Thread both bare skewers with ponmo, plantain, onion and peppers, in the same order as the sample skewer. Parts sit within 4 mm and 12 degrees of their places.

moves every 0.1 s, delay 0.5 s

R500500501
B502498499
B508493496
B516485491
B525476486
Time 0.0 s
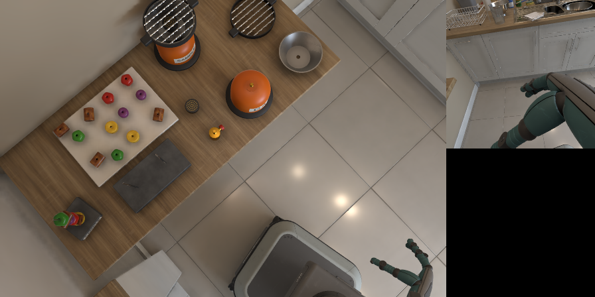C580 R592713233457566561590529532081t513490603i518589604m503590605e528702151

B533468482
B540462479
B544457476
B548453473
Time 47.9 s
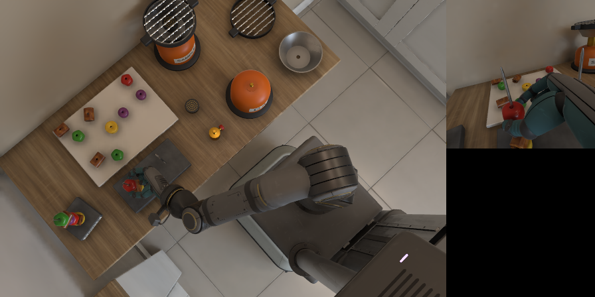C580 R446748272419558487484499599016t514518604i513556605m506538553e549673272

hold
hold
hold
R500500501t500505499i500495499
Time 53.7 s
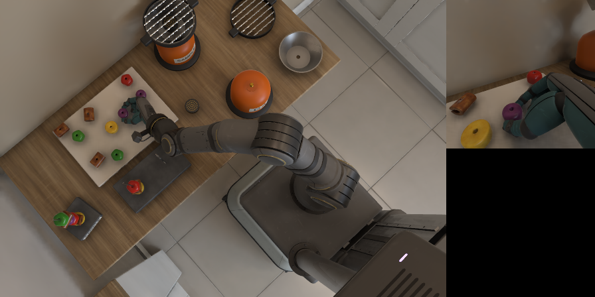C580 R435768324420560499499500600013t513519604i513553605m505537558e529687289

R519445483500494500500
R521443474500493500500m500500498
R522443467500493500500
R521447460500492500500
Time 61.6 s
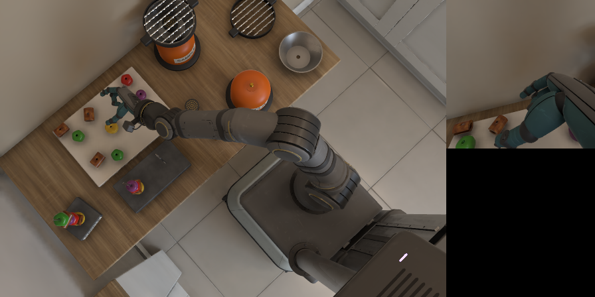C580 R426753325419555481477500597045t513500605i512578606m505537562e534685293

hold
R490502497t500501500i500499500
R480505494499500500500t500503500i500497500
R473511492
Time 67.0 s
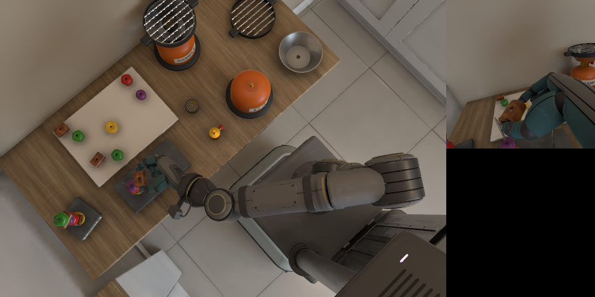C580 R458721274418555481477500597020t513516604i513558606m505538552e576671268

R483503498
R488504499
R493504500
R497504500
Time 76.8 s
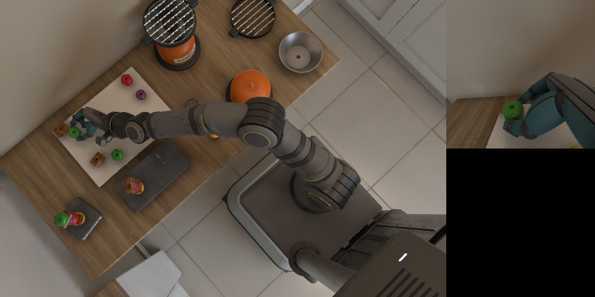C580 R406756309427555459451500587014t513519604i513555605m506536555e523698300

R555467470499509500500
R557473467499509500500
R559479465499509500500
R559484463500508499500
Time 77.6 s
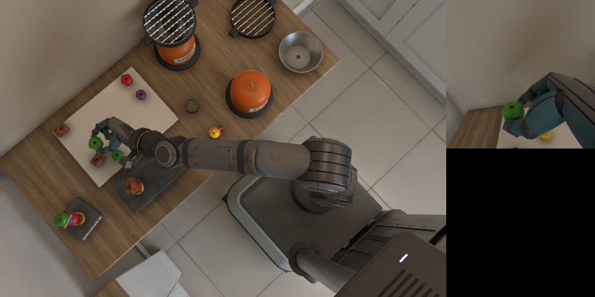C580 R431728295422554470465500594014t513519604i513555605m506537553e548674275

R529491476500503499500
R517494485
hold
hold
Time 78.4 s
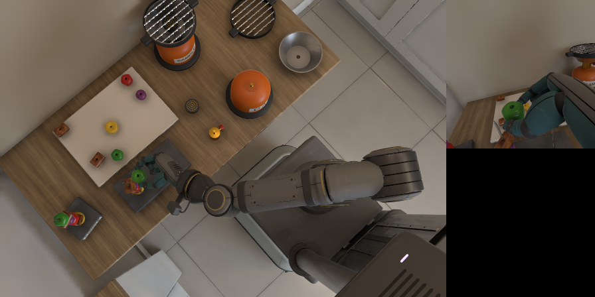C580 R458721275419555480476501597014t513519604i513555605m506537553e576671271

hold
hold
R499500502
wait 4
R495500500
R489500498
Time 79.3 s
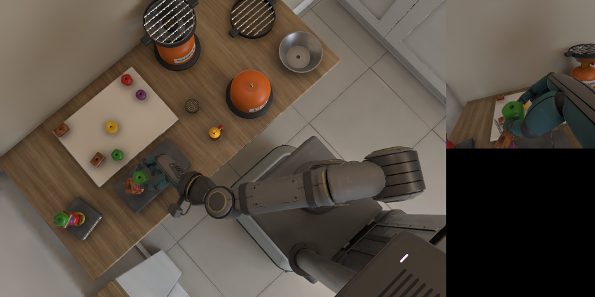C580 R458721275419555480476500597014t513519604i513555605m506537553e576671271

R482501496
R477502495
R476503495
R478503496
R483503497
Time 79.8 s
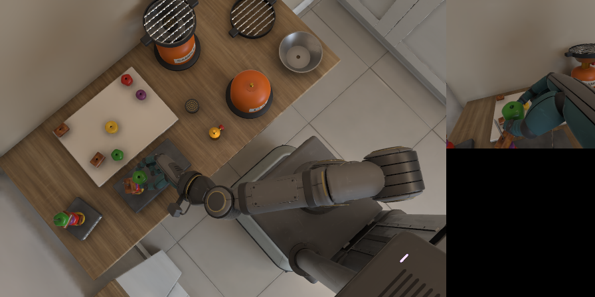C580 R457721275419555480476500597014t513519604i513555605m506537553e575671271

R488503498
R494504500
R497504500
R499504501
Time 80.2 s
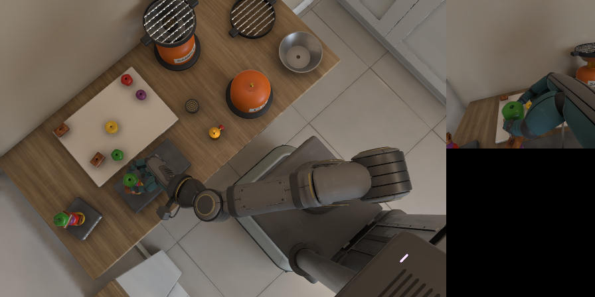C580 R450721273419555480476500597014t513519604i513555605m506537553e568670270

R500505501
R500506501
R501507501
R501508501
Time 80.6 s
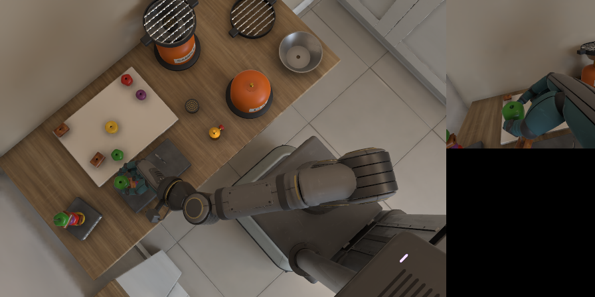C580 R447723272419555480476500597014t513519604i513555605m506537553e564671270

R501510501
R500513501
R500516501
R500522501
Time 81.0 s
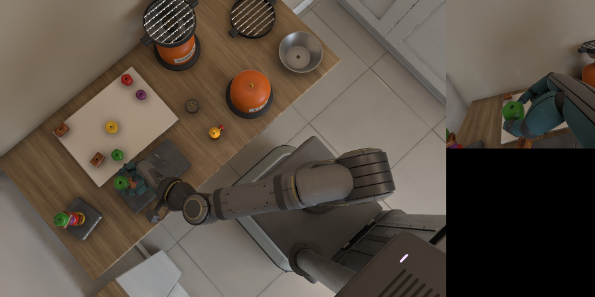C580 R446724272419555480476500597014t513519604i513555605m506537553e563671270

R500526501
R501526501
R501522501
R501516501
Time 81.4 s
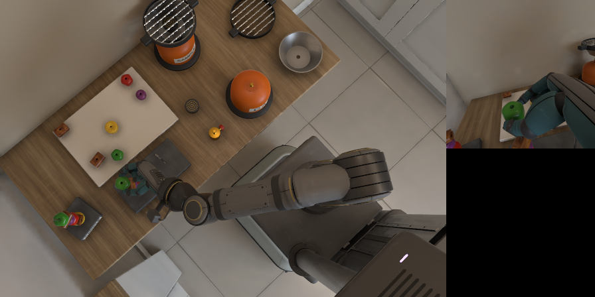C580 R447728272419555480476500597014t513519604i513555605m506537553e562671270

R500510501
R500506501
hold
hold
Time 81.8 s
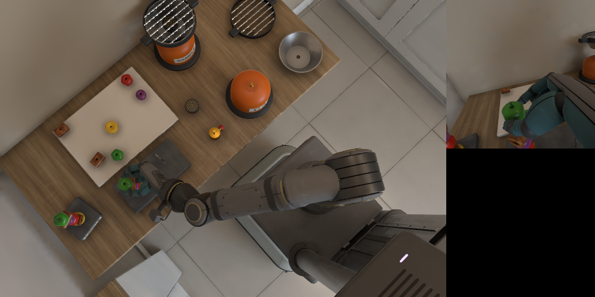C580 R447734272419555480476500597014t513519604i513555605m506537553e559671270

hold
R501500501t500509498i501492498
Rt500503499i500497499
Rt500499500i500501500
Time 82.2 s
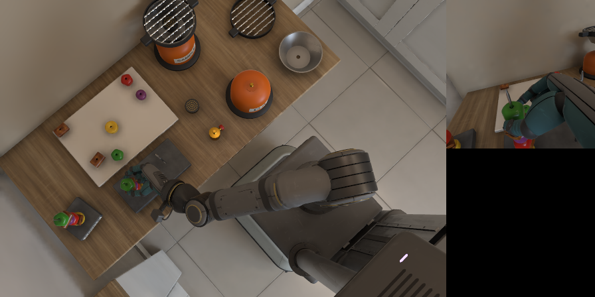C580 R447738272419555480476500597014t513519604i513555605m506537553e556672270

R501498502t500499500i500501500
R502494501t500498500i500501500
R504488501t500498500i500502500
R507478501t500494500i500507500m500500501
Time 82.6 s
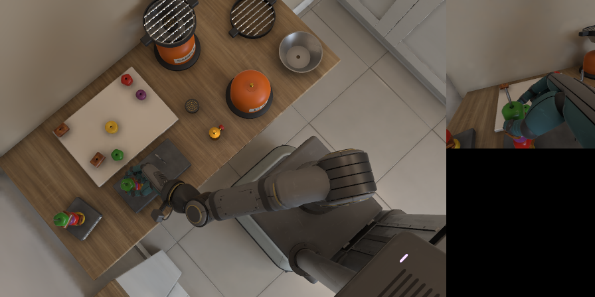C580 R447739272419555480476500597015t513519604i513556605m506537553e556672270

R510469505t500490500i500512500m500500505
R510464519t500486500i500515500m500499507
R508465536t500488500i500513500m500499506
R502478552501499500500t500493500m500500505
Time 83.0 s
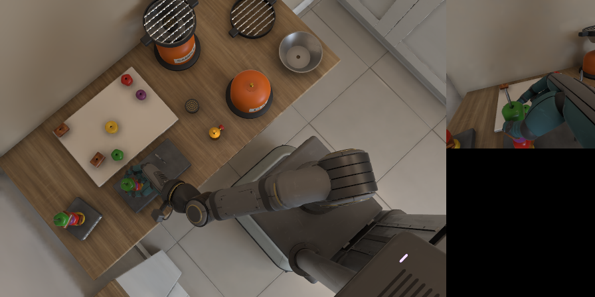C580 R447738272419555480476500597018t512517604i512558606m506537553e557672270

R496494561
R491509562
R489520558500499499500
R489525550
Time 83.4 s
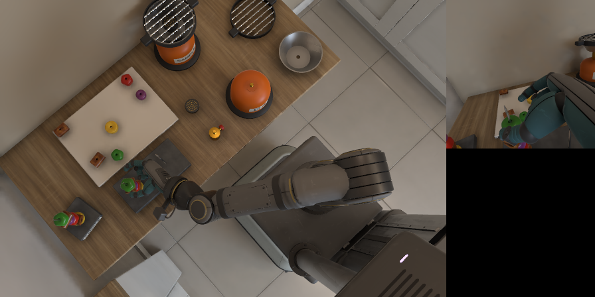C580 R449729274419555480476500597036t512506605i512572606m506536558e563671270

R490527543
R491528537
R491529534
R490534532500499500500
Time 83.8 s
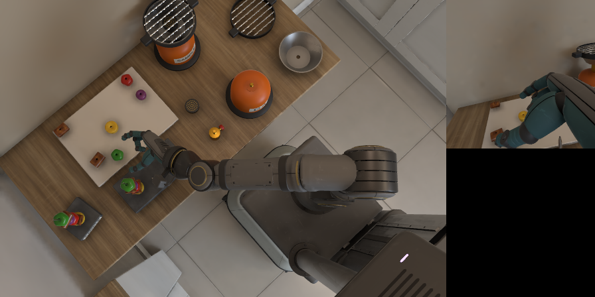C580 R448728293419555479475500597044t512501605i512577606m506537562e564671272

R488539532
R487545530500499500500
R487549526
R489544520500499500500
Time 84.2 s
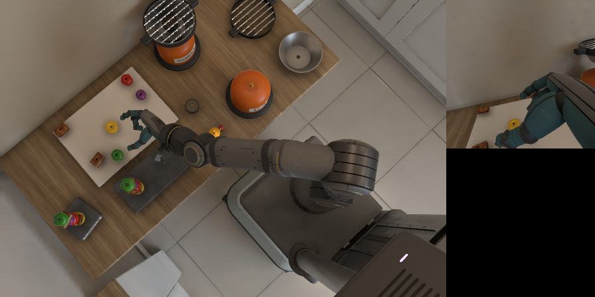C580 R445735304420556479474500597044t512501605i512577606m506537562e558671274

R492535513
R495522507
hold
hold
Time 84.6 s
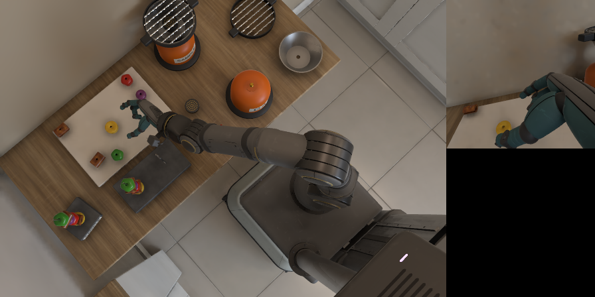C580 R442747314420556478474500597044t512501605i512577606m506537562e548674279

hold
hold
R490502497t500503500i500499500
R480505494500500499500t500505500i500497500
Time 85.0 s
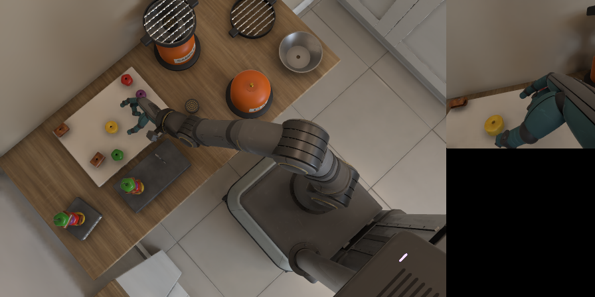C580 R439758318420556478473500596044t512501605i512577606m506537562e538679285

R473511491
R472515492t500504500i500497500
R476519493t500503500i500497500
R481520495t500503500i500497500
R488520497t500503500i500497500
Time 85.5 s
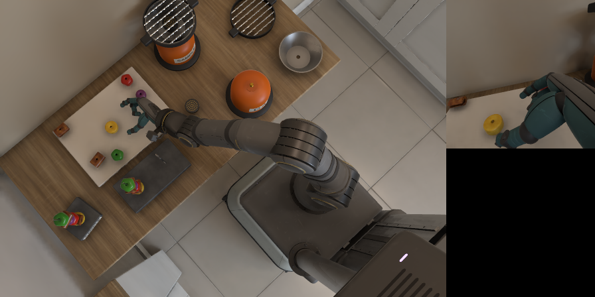C580 R439758318420556478473500596043t512501605i512577606m506537562e538680285

R493516498t500503500i500497500
R497511499t500504500i500496500
Rt500504500
Rt500504500i500496500
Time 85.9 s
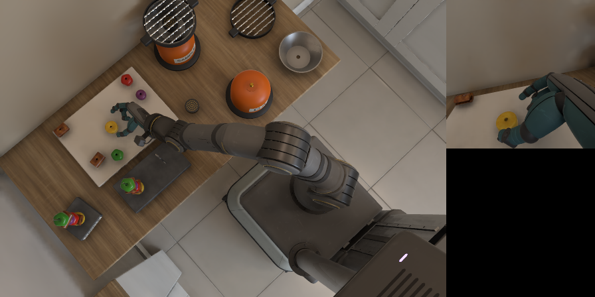C580 R431762315421557478473500596036t512506604i512573606m506537562e531684285

Rt500504500i500495500
Rt500504500i500495500
Rt500504500i500494500
Rt500504500i500493500
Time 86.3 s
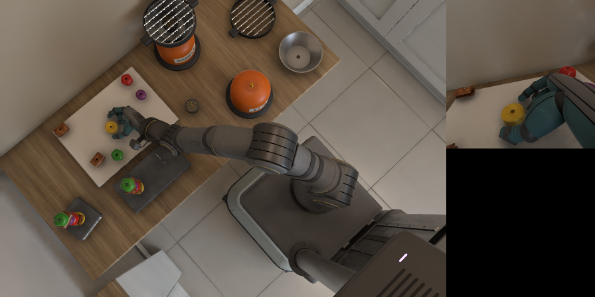C580 R427767314421557478473500596030t512510604i512570606m506537562e526688285

Rt500504500i500493500
Rt500502500i500497499
Rt501506499i501494498m500500499
Rt501511498i502490497m500500497
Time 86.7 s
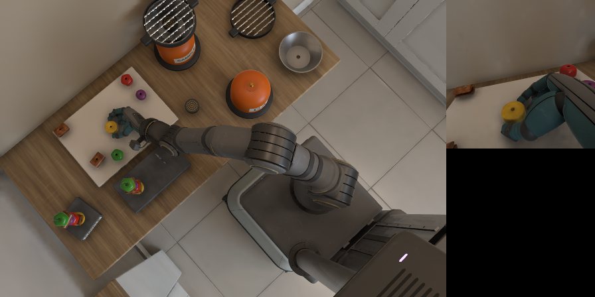C580 R427768314421557478473500596023t512515604i512564606m506537562e526688285

Rt501512498i502489498
R501499501i501489498m500500497
R502494501m500500497
R504487502t501512497
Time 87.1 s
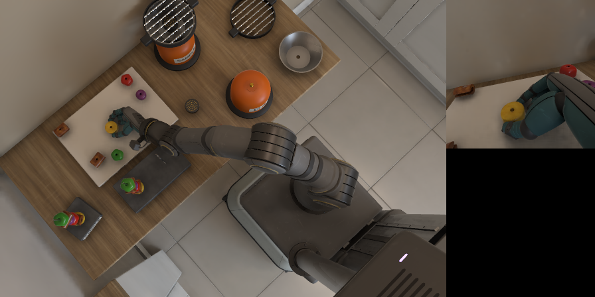C580 R427768314421557478473500596019t512516605i512560606m506537562e526688285

R508475503m500500497
R512463503500501500500
R519451502500503500500
R524443500500505500500m500500498
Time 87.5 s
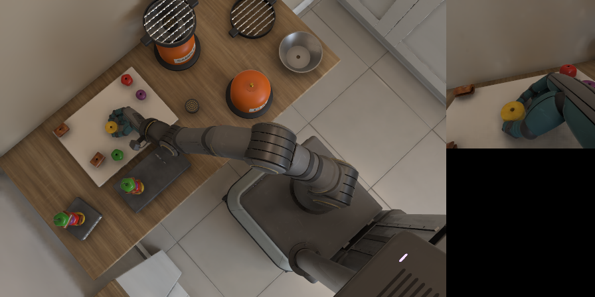C580 R427768314421557478473500596018t513517605i513558605m506537558e526688285

R529443497499507500500
R530447494499508500500
R531454491499508500500t500511498m500501499
R531459489500508500500
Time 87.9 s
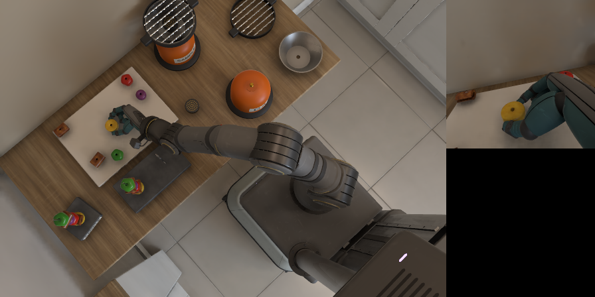C580 R429761315421557478473500596017t513518604i512559605m506537555e532683283

R535462486500508500500
R540463483500509500500
R547465478499510500500
R552468473499511500500
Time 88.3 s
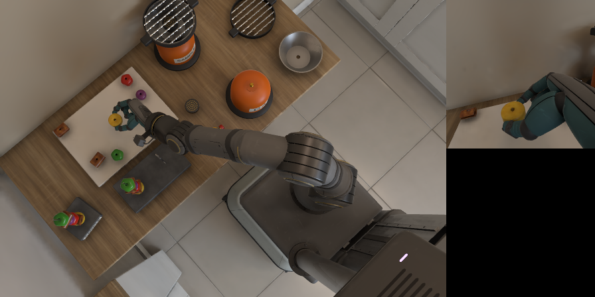C580 R436746314420557483479500598017t513518604i512559605m506537554e542676277

R556472468500511499500
R557477464500511499500
R555483462500510499500
R550488461500509499500
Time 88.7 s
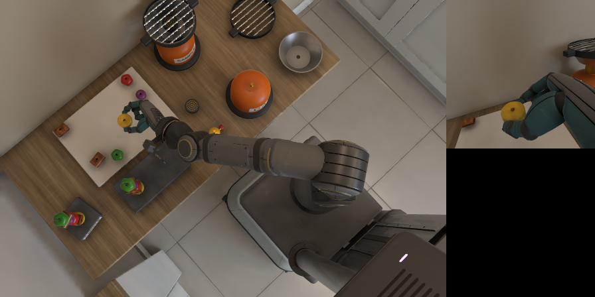C580 R446734310418556490487500599018t513518604i512559605m506538553e556672274

R540494466500507499500
R528497473
R516499483
hold
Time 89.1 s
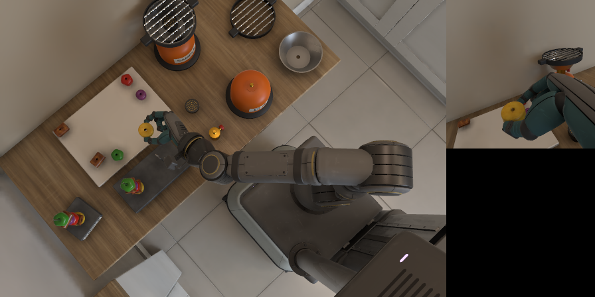C580 R462724301417556499499500600018t513518604i512559605m506538553e575671273

hold
hold
hold
R494500501
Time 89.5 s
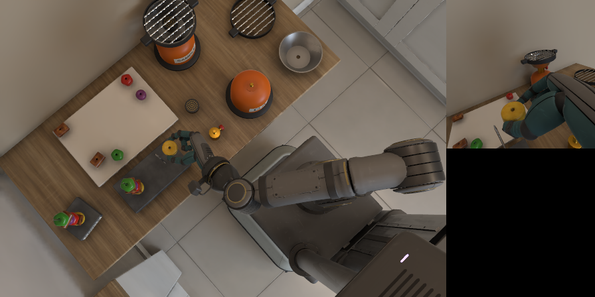C580 R475722290418556505507500600018t513518604i512559605m506538553e587673275

R488500501
R480501502
R475502502
R474503502
R476504502
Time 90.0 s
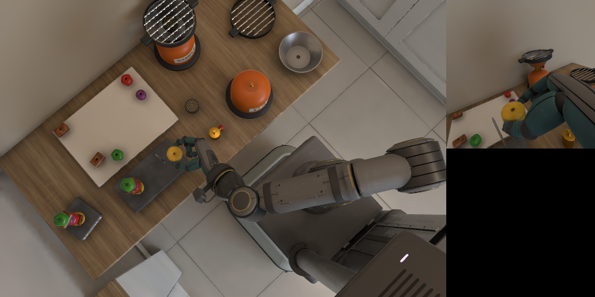C580 R477722288418557506507500600018t513518604i512559605m506538553e588673275

R482504502
R488504502
R493504502
R497504501
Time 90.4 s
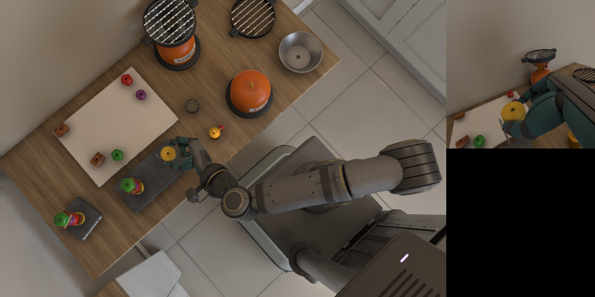C580 R472722288418557506507500600018t513518604i512559605m506538553e583672274

R499505501
R500505501
R500506501
R500507501
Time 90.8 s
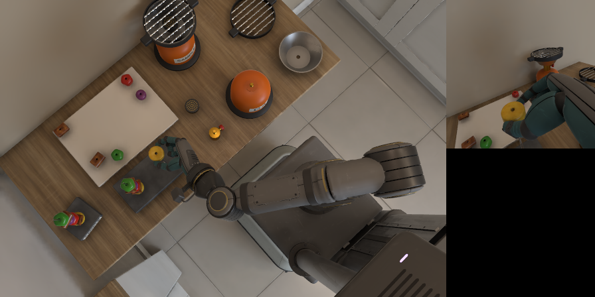C580 R466723288418557506507500600018t513518604i512559605m506538553e576671273

R500509501
R500511501
R500515501
R500519501
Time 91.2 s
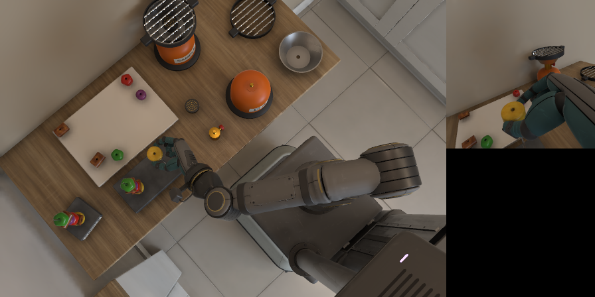C580 R465725288418557506507500600018t513518604i512559605m506538553e575671272

R500527501
R501534501
R501542501
R501547501
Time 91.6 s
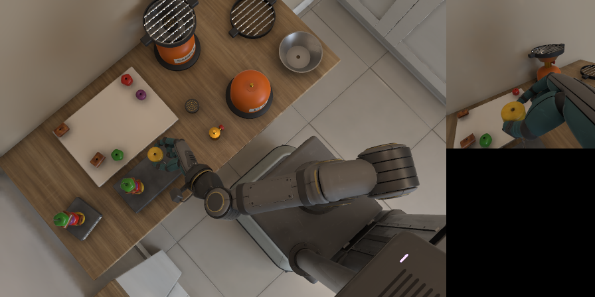C580 R465727288418557506507500600018t513518604i512559605m506538553e574671272

R500550501
R500551501
R500550501
R501548501
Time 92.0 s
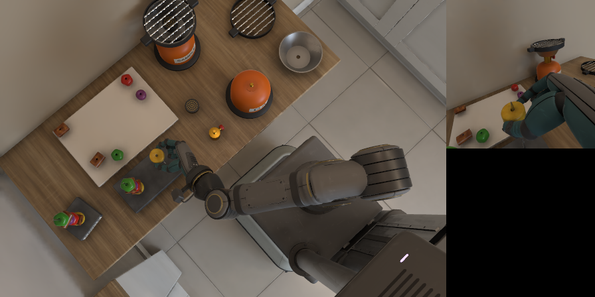C580 R465734288418557506507500600018t512518604i512559605m506538553e570670271

R501540501
R501531501
R501521501
R500513501
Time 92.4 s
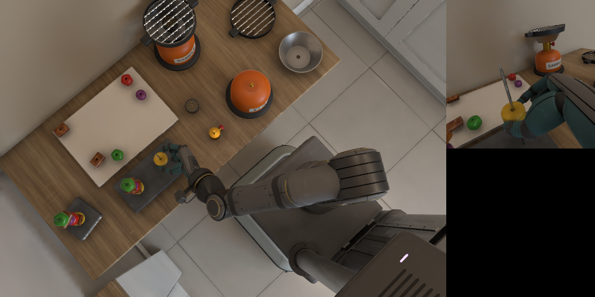C580 R465750288418557506508500600018t512518604i512559605m506538553e556672270

R500507501
hold
hold
hold
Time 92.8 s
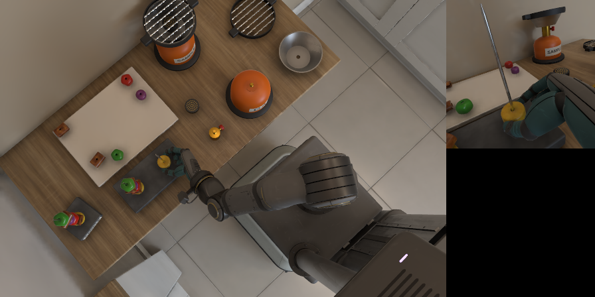C580 R465763288418557506507500600018t512518604i512559605m506538553e546674268

R500500501t500509498i501492498
R500501501t500503500i501497500
R501500501t500499500i500501500
R501499501t500499500i500501500
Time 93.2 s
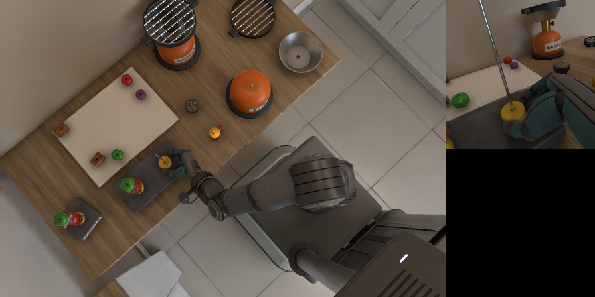C580 R465765288418557506507500600018t512518604i512559605m506538553e545675268

R501494501t500498500i500502500
R501487501t500498500i500502500
R501476502t500495500i500506500m500500501
R502464503t500490500i500511500m500499505
R500450505i500511500m500498506
R498440507m500499506
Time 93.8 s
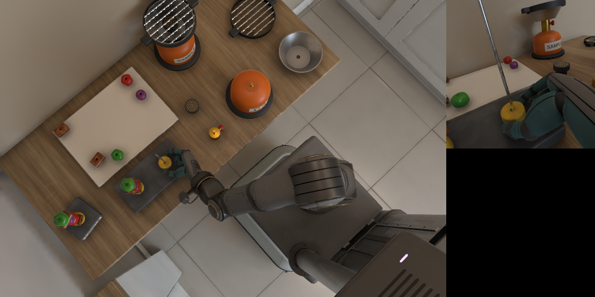C580 R465765288418557506507500600021t512516604i513560606m506538553e544675268

R493433509500494499500m500500505
R487432511500488498500
R479437514500482497500
R471445516500478497500
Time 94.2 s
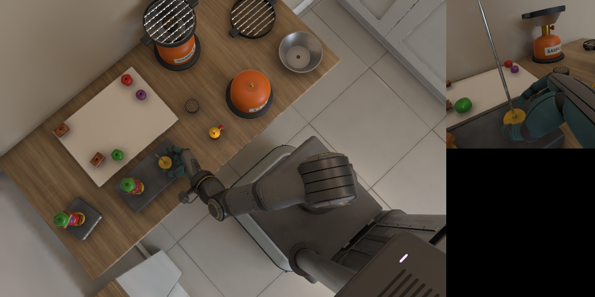C580 R466758289418557506507500600032t512509605i512569606m506537556e553672269

R462459518501475497500
R456472519501474497500
R454487518501474498500
R455500517501476497500
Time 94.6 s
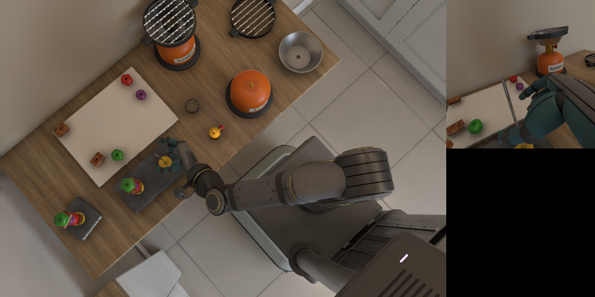C580 R464742291418558503504500600037t512505604i512574606m506536561e565670271

R463507514501480498500
R471510511502484498500
R480509507502488499500
R486508506501491499500e484504513
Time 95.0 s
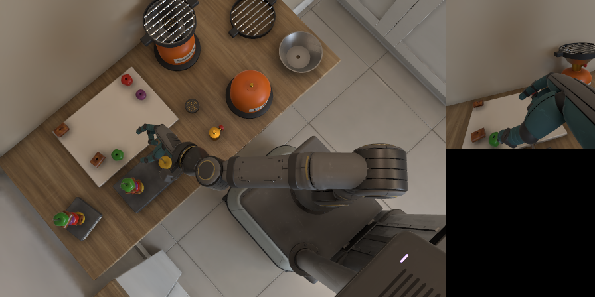C580 R454728295422561484480501598038t512505604i512574606m506537562e569670272

R490506505500493499500e489503516
R491506505499494499500e492503519
R490507505500493499500e492505523
R489511504500492499500e490507528
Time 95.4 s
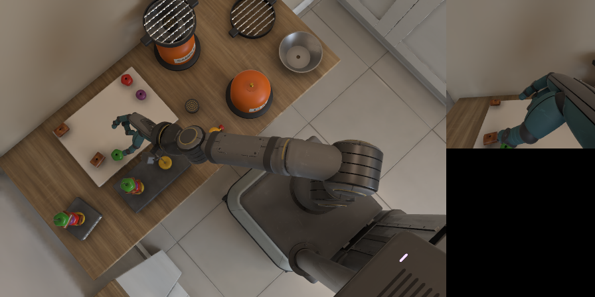C580 R442728298429563467459501591038t512505604i512574606m506537562e559671274

R483518505501488499500e485514545
R478526507501483498500e481523563
R474534508501479498500e478536578
R474539508501478499500e479550584
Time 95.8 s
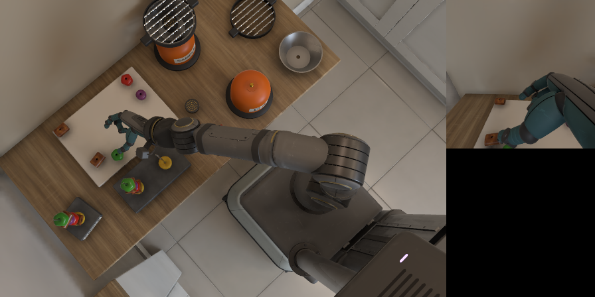C580 R438731300433564462451500587038t512505604i512574606m506537562e554672279

R477543507502478499500e481561580
R481545506502480500500e483567570
R486540505502484500500e487560553
R491533503501488500500e491548537
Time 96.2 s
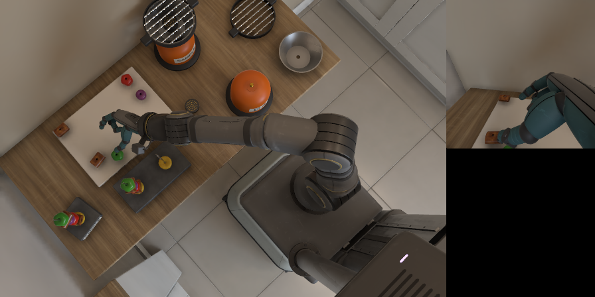C580 R433737300441566455440501580038t512505604i512574606m506537562e548678295

R496522501e494531521
R499512500500496500500e497516510
R500505500e499507504
Re500502501
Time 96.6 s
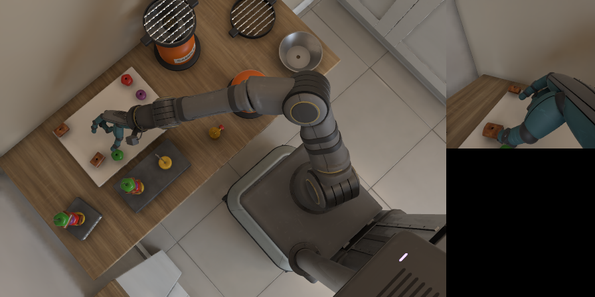C580 R427749302452568445425500566038t512505604i512574606m506537562e544691313

hold
hold
hold
hold
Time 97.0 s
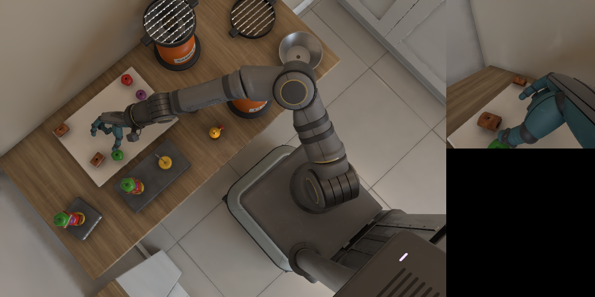C580 R425757302458569441418500558038t512505604i512574606m506537562e542704322

hold
R501499500
hold
hold
R501500500
